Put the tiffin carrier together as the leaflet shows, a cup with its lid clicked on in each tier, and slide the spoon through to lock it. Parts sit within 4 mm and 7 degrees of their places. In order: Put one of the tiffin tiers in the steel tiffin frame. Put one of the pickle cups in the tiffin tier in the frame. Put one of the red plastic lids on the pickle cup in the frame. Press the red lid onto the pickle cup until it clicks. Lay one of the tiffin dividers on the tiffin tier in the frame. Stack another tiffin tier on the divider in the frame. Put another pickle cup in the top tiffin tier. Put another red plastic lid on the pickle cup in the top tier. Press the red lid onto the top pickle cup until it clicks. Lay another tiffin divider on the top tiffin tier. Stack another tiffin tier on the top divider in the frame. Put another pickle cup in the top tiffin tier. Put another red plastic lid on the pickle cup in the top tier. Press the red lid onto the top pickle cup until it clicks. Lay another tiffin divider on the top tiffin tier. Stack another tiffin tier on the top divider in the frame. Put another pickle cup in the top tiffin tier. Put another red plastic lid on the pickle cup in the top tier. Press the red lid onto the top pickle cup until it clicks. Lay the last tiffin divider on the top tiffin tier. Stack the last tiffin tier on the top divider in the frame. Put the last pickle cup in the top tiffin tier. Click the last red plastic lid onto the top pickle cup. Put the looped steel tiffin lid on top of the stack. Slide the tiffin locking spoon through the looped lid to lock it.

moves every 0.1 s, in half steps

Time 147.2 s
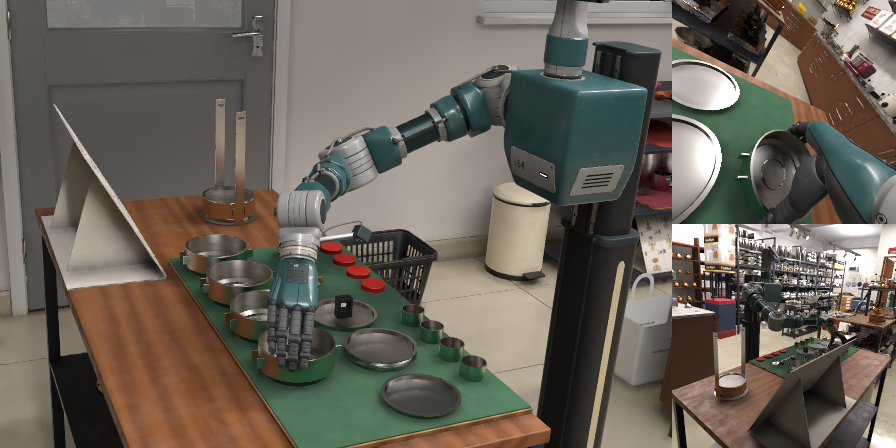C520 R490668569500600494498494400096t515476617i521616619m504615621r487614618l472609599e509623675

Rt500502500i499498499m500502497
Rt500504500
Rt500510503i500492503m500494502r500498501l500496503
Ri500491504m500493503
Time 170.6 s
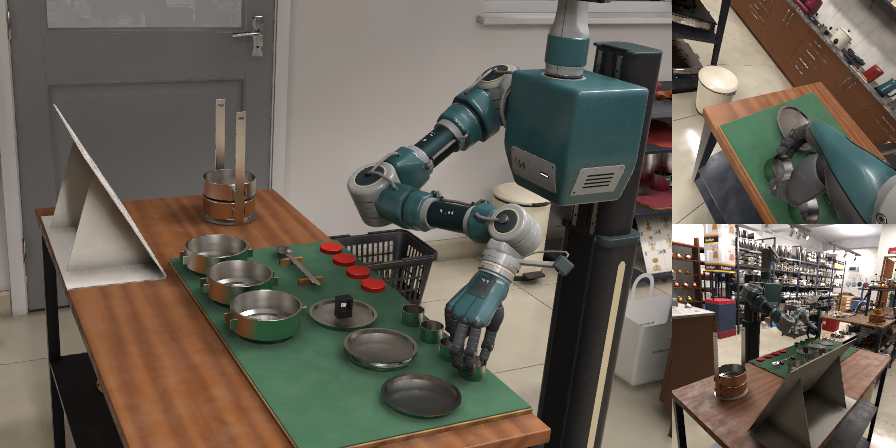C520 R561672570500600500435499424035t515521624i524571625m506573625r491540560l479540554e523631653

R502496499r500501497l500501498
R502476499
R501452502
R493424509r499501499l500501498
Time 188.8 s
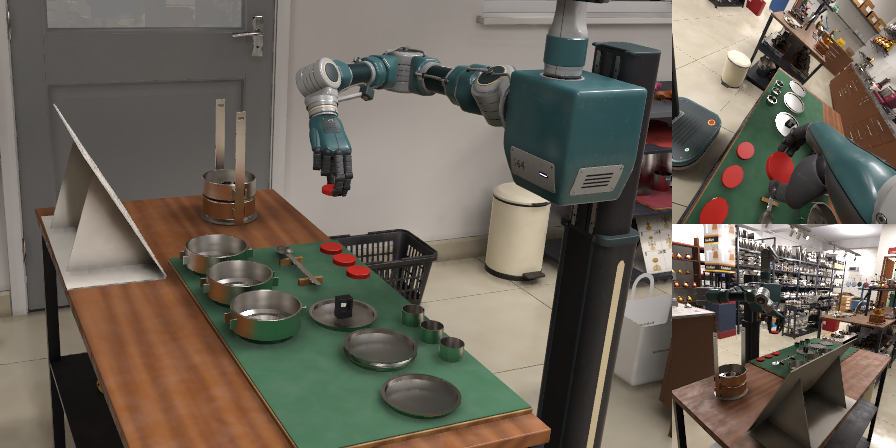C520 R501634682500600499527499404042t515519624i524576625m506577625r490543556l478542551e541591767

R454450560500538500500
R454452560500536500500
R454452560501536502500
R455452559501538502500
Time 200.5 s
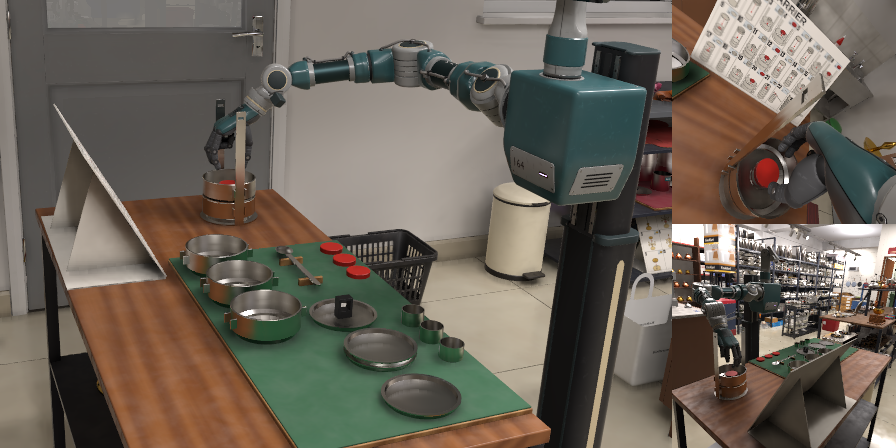C520 R441648753498600499404498471050t514514625i524581625m506578626r490540568l479539560e546588770

Rt501454486i498541487m498544488r496544547l497519540
Rt500462482i498534484m498540485r496579534l492562539
Rt497479486i498521487r499574509l488583508
Rt500493493i499510493m499512492r502546490l494560486
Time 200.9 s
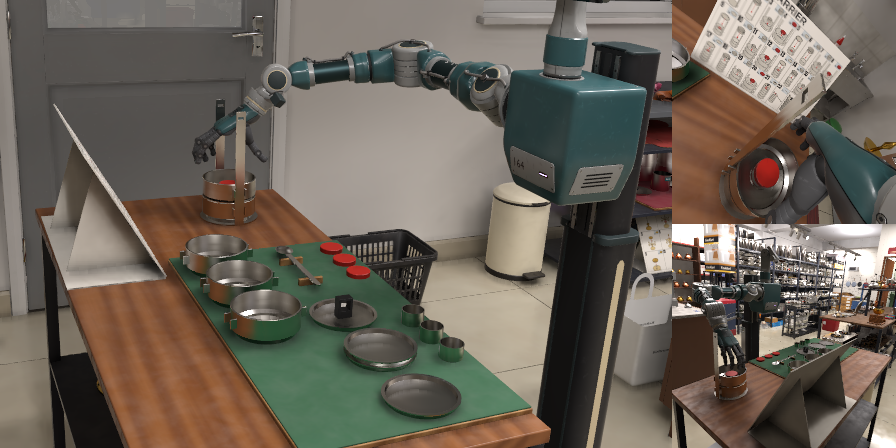C520 R441648753498600499404498471096t514466609i521626609m504625612r486612614l471597604e546588770

Rt501497497r501518491l499526481
Rm500503498r500507495l501508491
R503486498r500503498l500505495
R503464498
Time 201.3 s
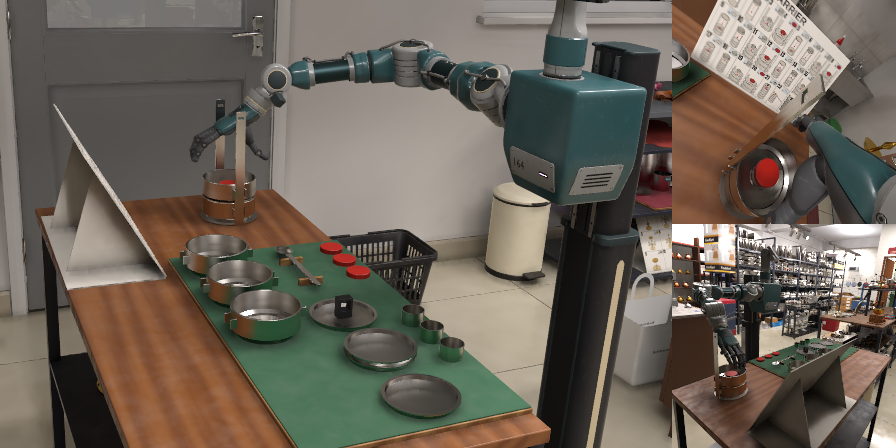C520 R441648753498600499404498471096t515464607i521630607m504631608r487630605l469625584e546588770

R503434501
R502406499
R502390499
R503384498
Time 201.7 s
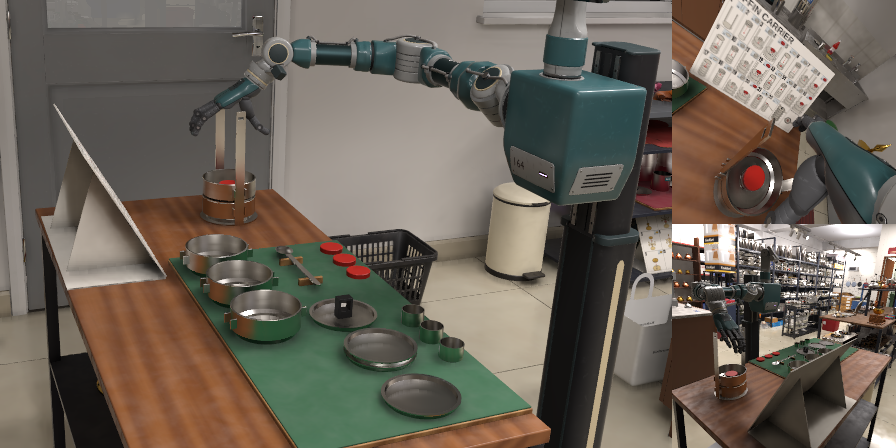C520 R441630753498600499404498471096t515464606i521630607m504631608r487631605l469624585e547586770

R504388495
R507394489
R517414469500498500500t500505505i500495505m500495505r500494505l502495506
R529442443500494500500
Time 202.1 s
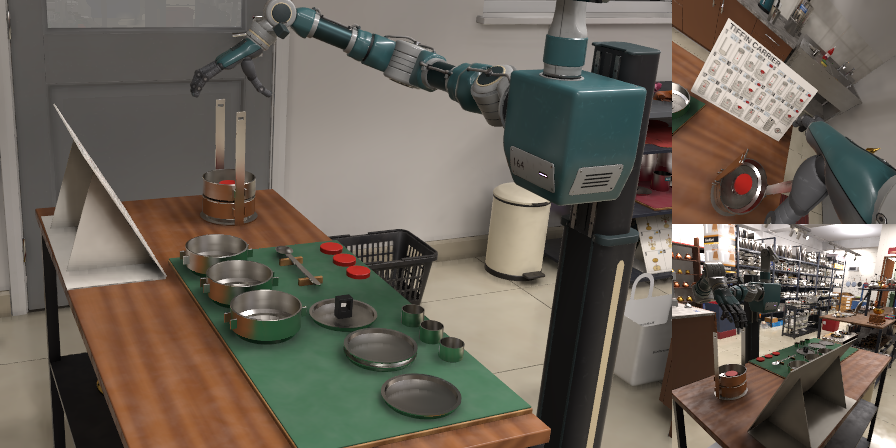C520 R443609751498600499405498470096t515465608i521629608m504630609r487630606l470623586e543588768

R542470417500492500500i500494505m500494505r500494505l502495505
R550488403500492500500t500503502i500494504m500494504r500495504
R553498397500490500500t500503502
R552500395500490500500t500503502
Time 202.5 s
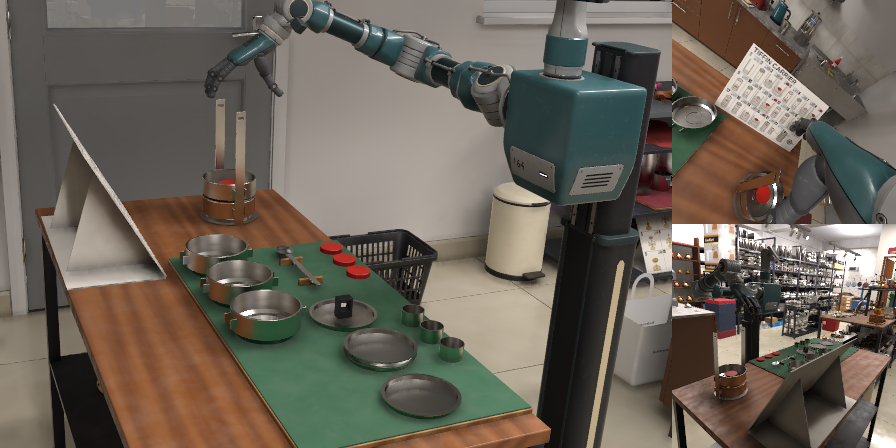C520 R452605732498600499407498464096t515470612i521621614m504622615r488622612l472618592e547585770

R551504396500490500500t500501500
R551508396498490501500t500503502i500497502m500498501
R551514396497488499500t500501501i500501500m500501500
R552520398497490499500t500504502i500498501m500499500
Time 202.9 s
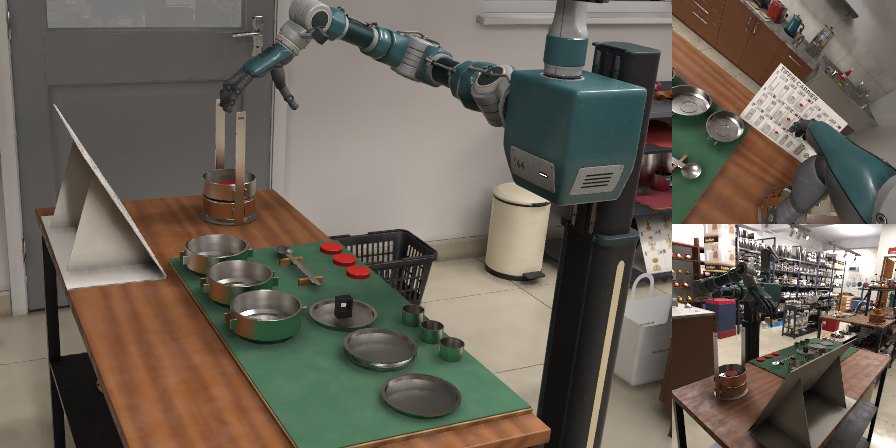C520 R463607710498600499410498457096t515473614i521619615m504621616r488622612l472618591e547586770

R552526398500490500500t500509504i500495502m500497501
R550530399500490500500t500499499i500501499m500501500
R550532399498490501500m500502500
R550532399497490499500e460532475
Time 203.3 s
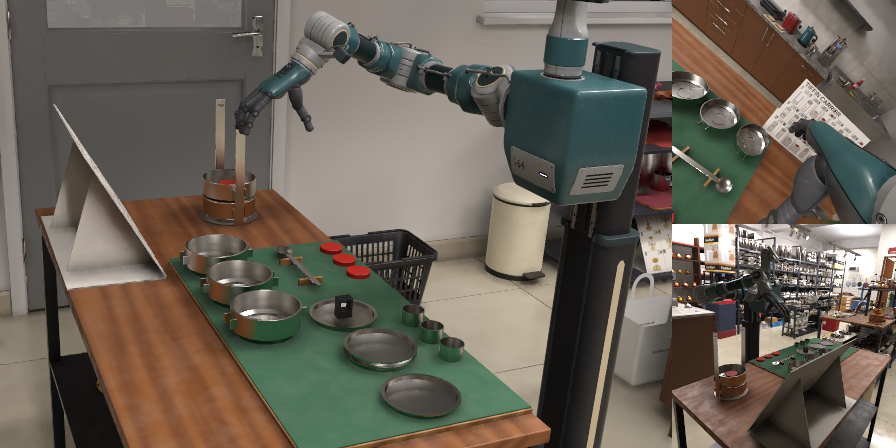C520 R473613689497600499413497451096t515475615i521620615m504621616r488622612l472618591e540592766

R551534401499490498500e452536466
R548532400500490500500
R549534402500490500500
R551534401498490501500
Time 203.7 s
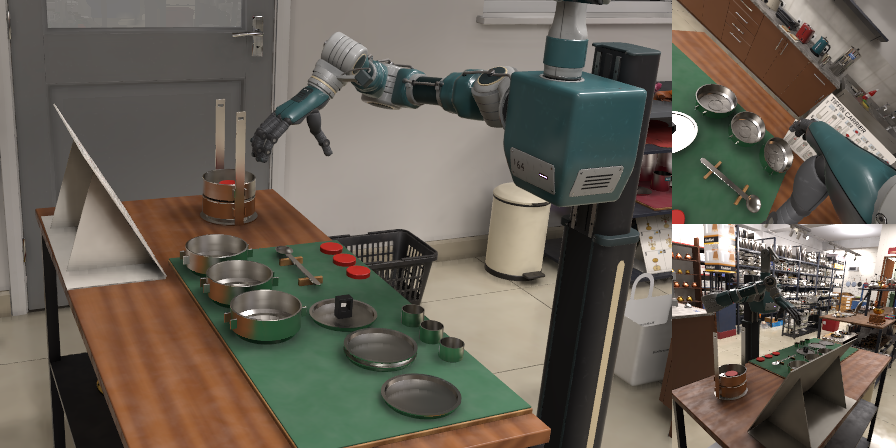C520 R483621668498600499417498445096t515474614i521621614m504621616r488622612l472618591e528601757

R551534401498490501500
R551534401500490500500
R550534399500490500500
R550534399500490500500
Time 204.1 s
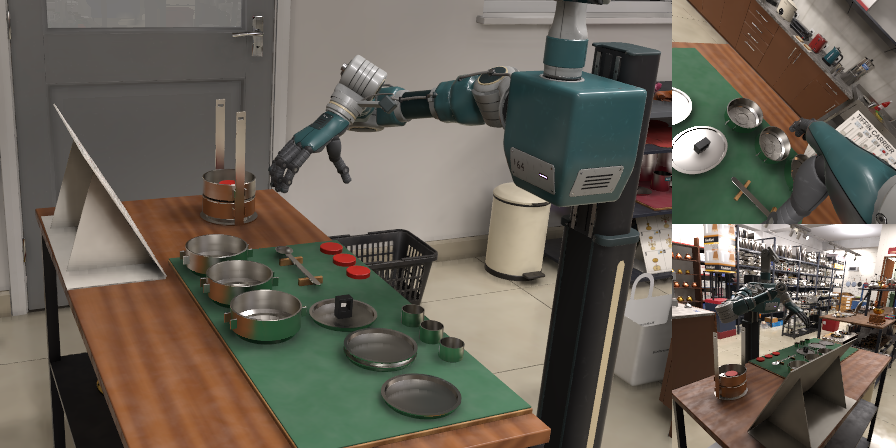C520 R494628647498600498421498439096t515473614i521621614m504621616r488622612l472618591e516612740

R551534401498492501500
R552534402498492501500
R550534403500490500500
R549534402500490500500
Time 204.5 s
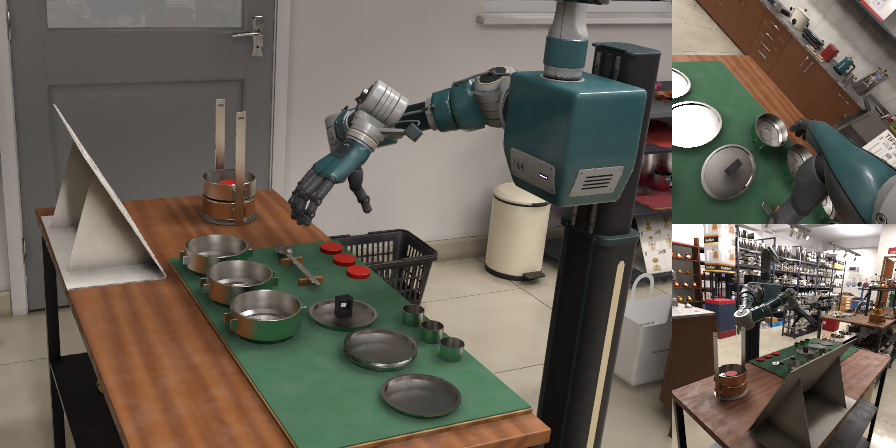C520 R504636627498600498425497434096t515473614i521621614m504621616r488621612l472618591e509621719

R551536401498490501500
R551536401498490501500e496524405
R549534402500490500500
R549534402500490500500
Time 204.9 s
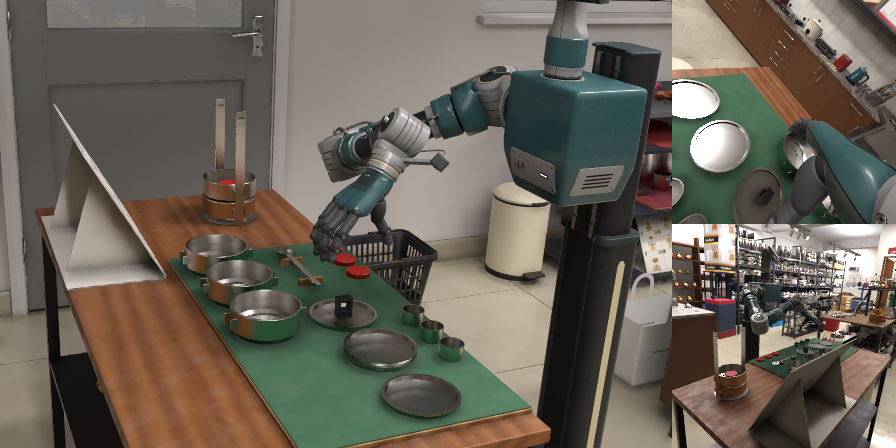C520 R514643606498600498430497429096t515473614i521621614m504621616r488621612l472618591e508626698

R549540406498490501500
R547544410498492501500
R538550427498494501500
R528558449498494501500
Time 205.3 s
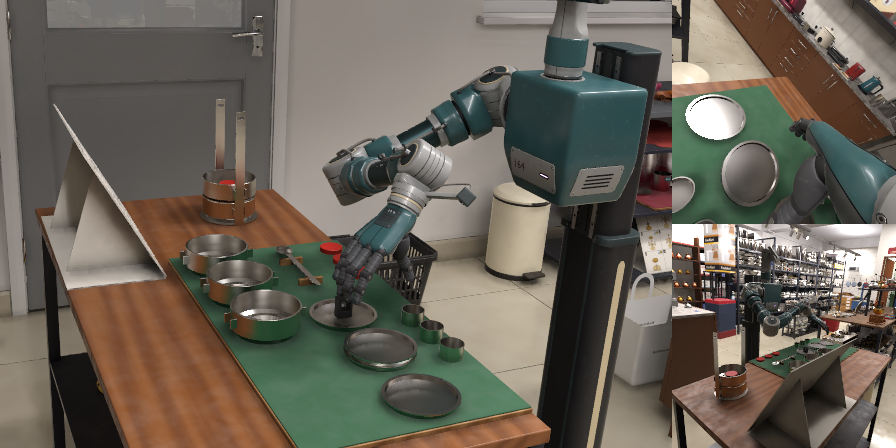C520 R523653587498600498434497425096t515473614i521621614m504621616r488622612l472618591e512632681

R515562475e517522493
R508560490e513520506
R503548498500500500500
R502530499
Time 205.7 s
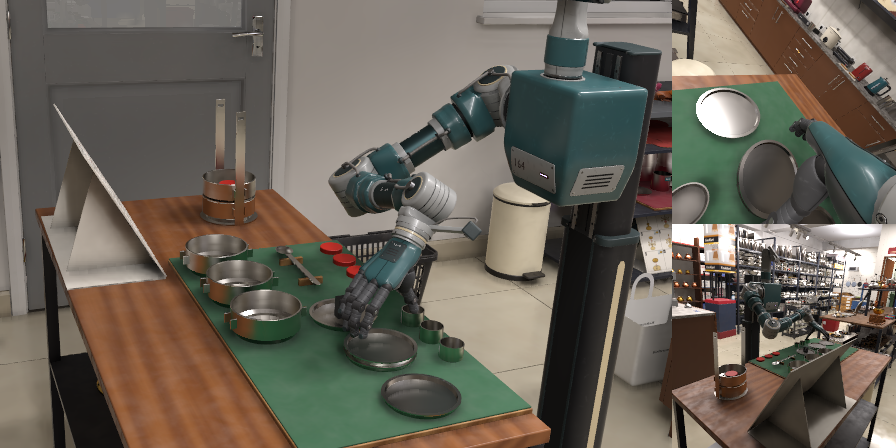C520 R525665584498600498436497424096t515473614i521621614m504621616r488621612l472618591e515636680

R502512499
hold
hold
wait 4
R500500500
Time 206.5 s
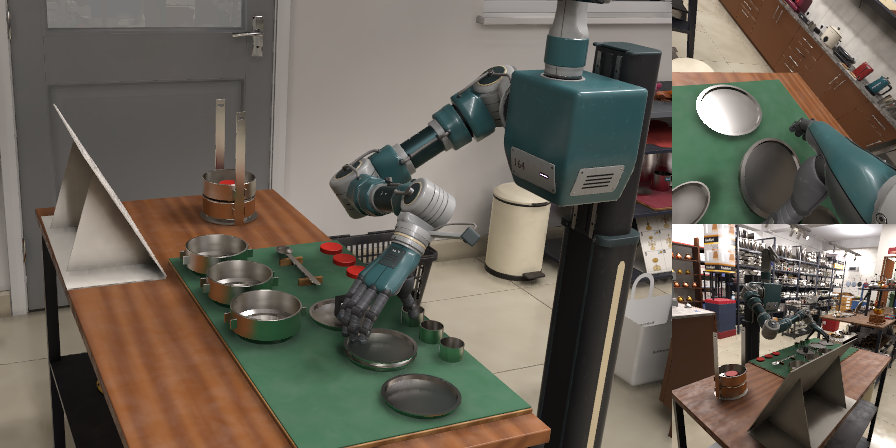C520 R525667584498600498436497424096t515473614i521621614m504621616r488621612l472618591e515637681

hold
hold
R504500500
hold
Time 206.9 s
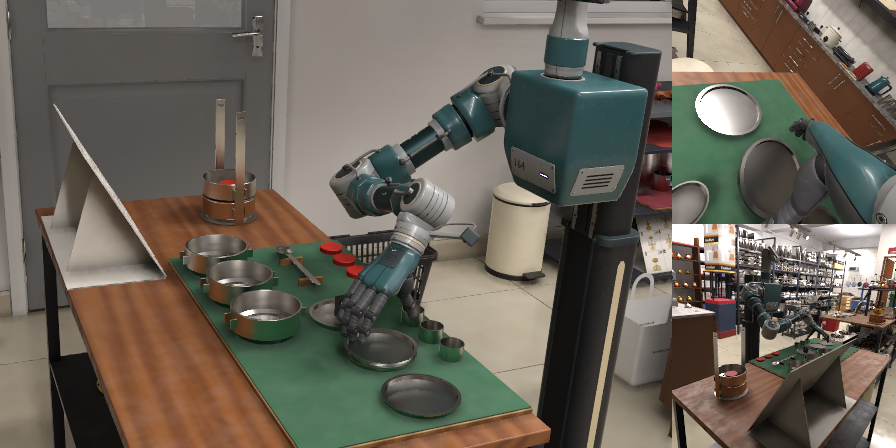C520 R525667584498600498436497424096t515473614i521621614m504621616r488621612l472618591e515637681

hold
R502500499
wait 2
R501512497
R498526497
R498532497
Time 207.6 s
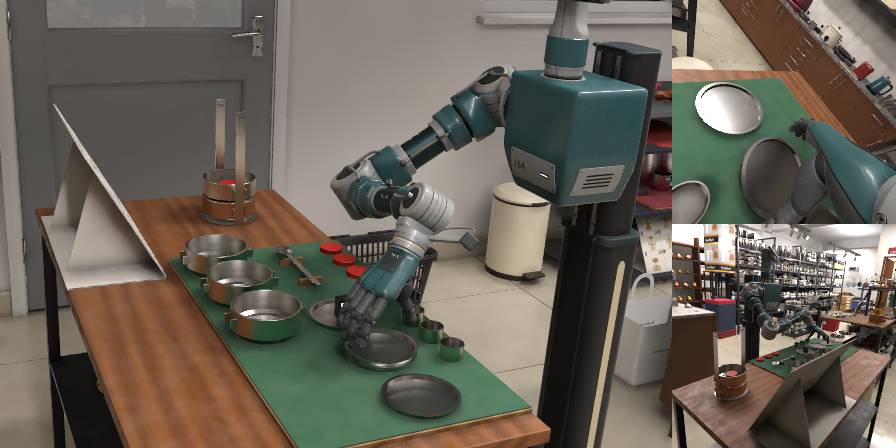C520 R525670583498600498436497424096t515473614i521621614m504621616r488621612l472618591e516638682

R499530498
R502528499
R502524499
R502512499
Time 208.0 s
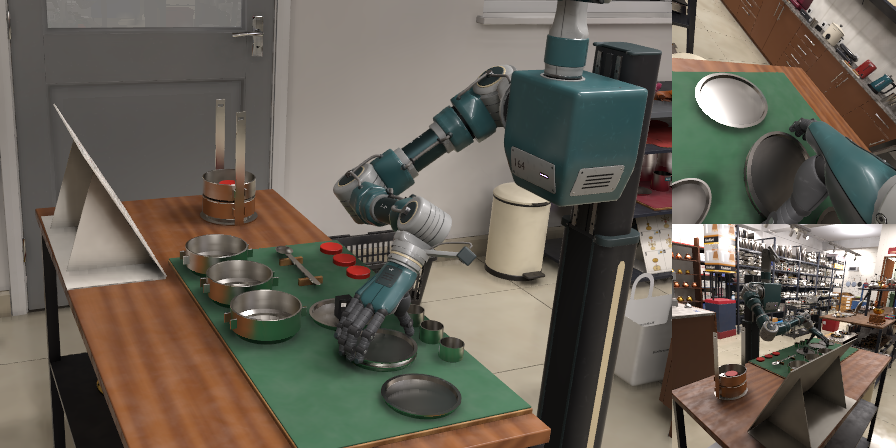C520 R524676583498600498436497424096t515473614i521621614m504621616r488621612l472618591e517641683

R503504498
hold
Rt500501501m500499500r500499501l500499501
Rt500505503i500498501m500497501
Rt500502501i500499501m500499500r500497502l500498502
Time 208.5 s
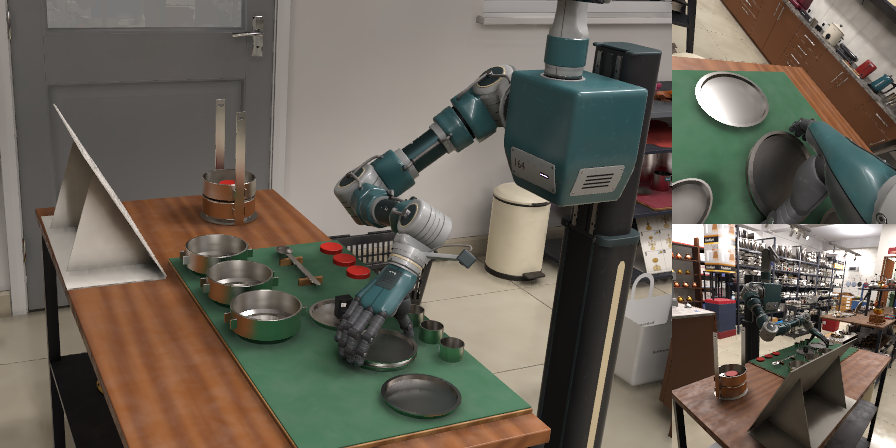C520 R524676583498600498436497424096t515475615i521620615m504620616r488621613l472617592e518641683

Rt500505502i500498501m500498500r500496503l500496504
Rt500511504i500495502m500497501r500499501l500499501
Rt501518507i500491504m500495502
Rt501516506r500498501l500498502
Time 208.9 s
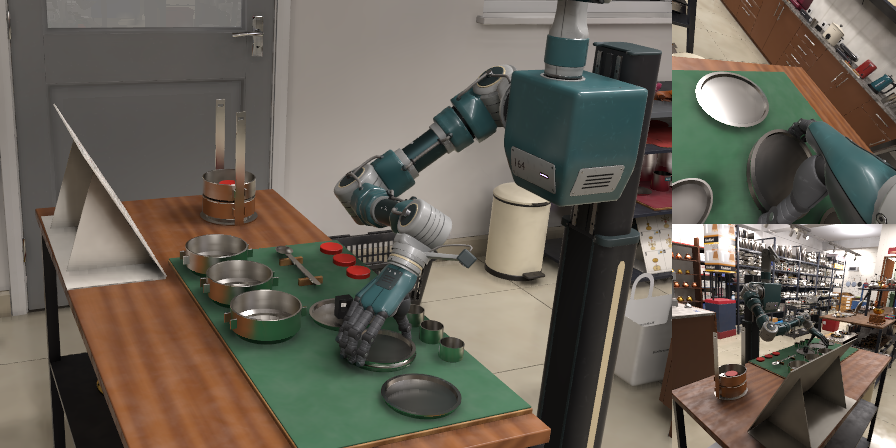C520 R524676583498600498436497424096t515482618i521617616m504618617r488619615l472614595e518641683

Ri500493503m500495502r500496502
Rt500514504i499492503m500494502l500498501
Ri499491504m500493503r500497502
Rt499514504i499491504m500493503l500499501
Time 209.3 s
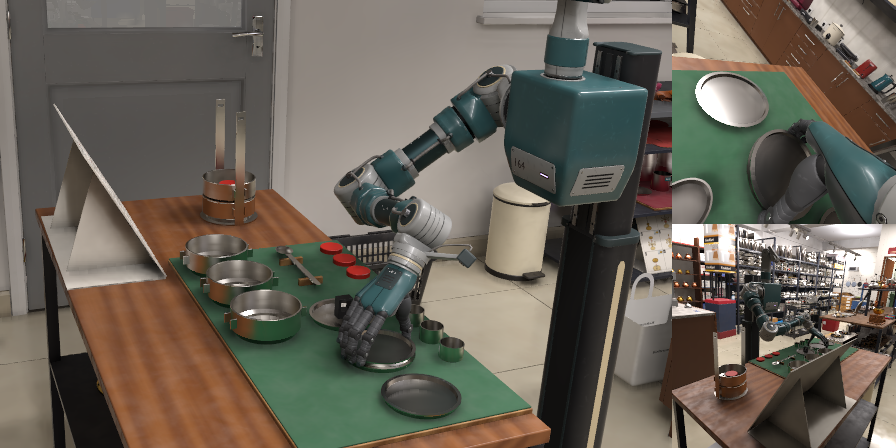C520 R524676583498600498436497424096t516484620i521616617m504617618r488615617l472611597e518641683

R503500501t499514504i500490504m501493502r500497501l500499501
Rt499515504m501492502r500496501
hold
hold
Rt500516504i499490504m500493502r501498501
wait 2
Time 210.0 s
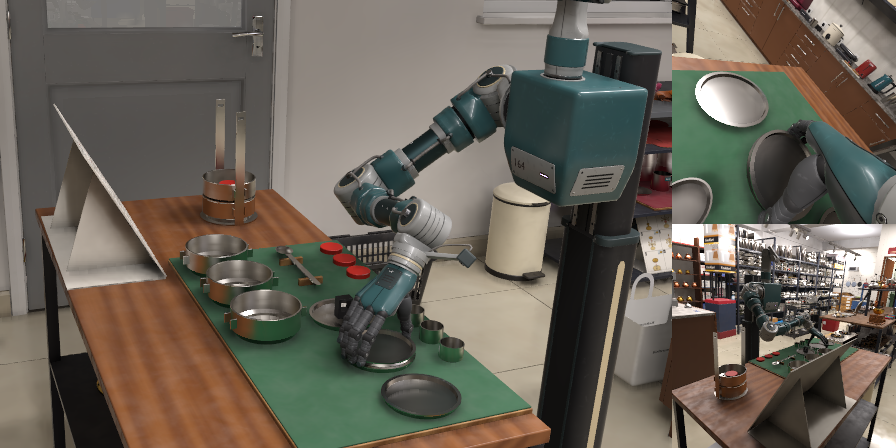C520 R524676583498600498435497424096t515484620i521615618m504616619r488614617l472610598e518641683

R502478499
R502450499e483478491
R499418505e476464491
R492404518500502500500e473458497
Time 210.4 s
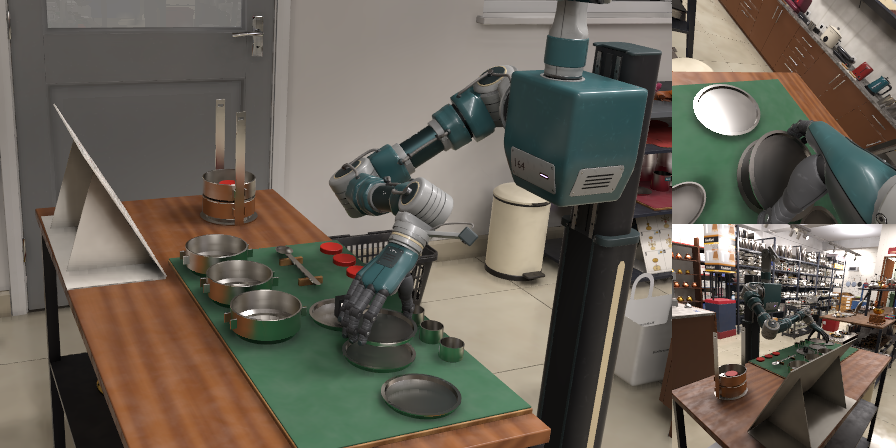C520 R524664584498600497436497424096t515483620i521615618m504616619r488614618l472610598e515637681

R480410544500504500500
R468426568500508500500
R460442586501510502500
R457454592503510501500
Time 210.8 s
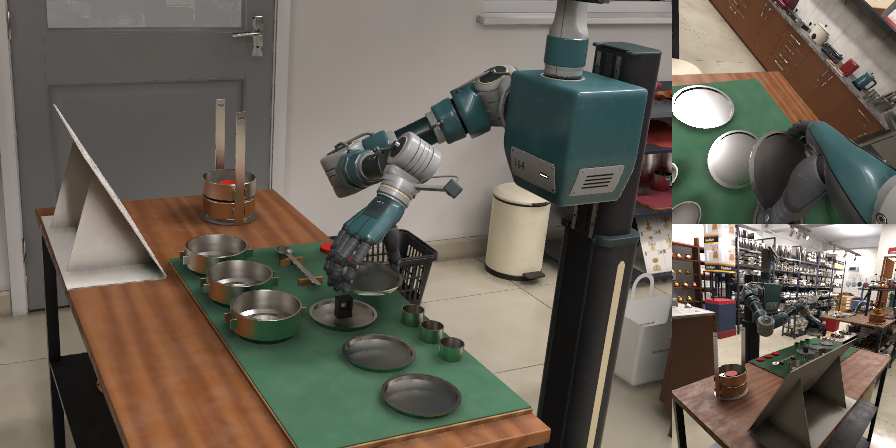C520 R517649599497600497431496427096t515483620i521615618m504616619r488614618l472610598e510630691

R456460595502508499500t498516504m501494502r500497501
R456460595502508499500e494466596
R456458595500510500500e500462599
R456458595500510500500
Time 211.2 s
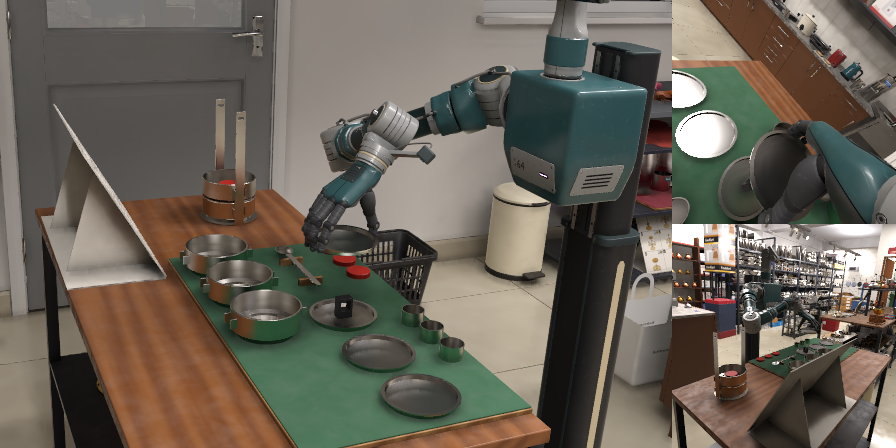C520 R506641620498600497426496432096t515483620i521615618m504616620r487614618l472610598e509624711

R456458595502510499500
R456460595503510501500
R456458595503508501500
R456458595502508499500
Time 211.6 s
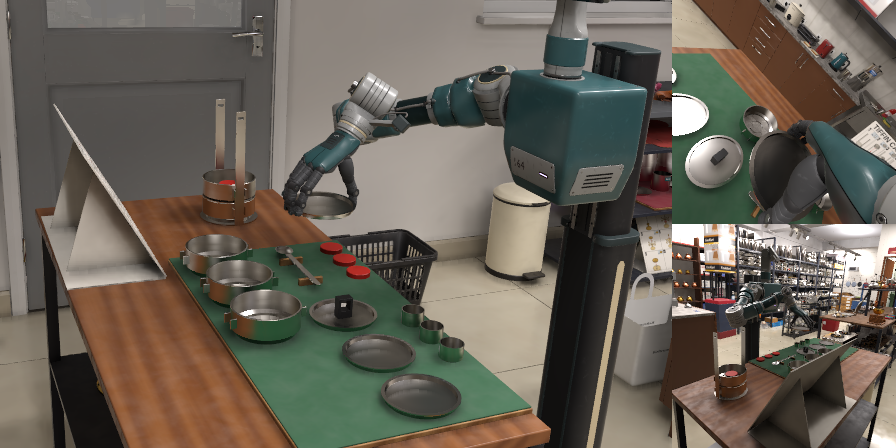C520 R497632641498600498422497437096t515483620i521615618m504616620r487614618l472610598e513616732

R456458595500510500500
R454460596500510500500
R454460596502510499500
R456458595502510499500t500515504i498491503m501494501r501496501
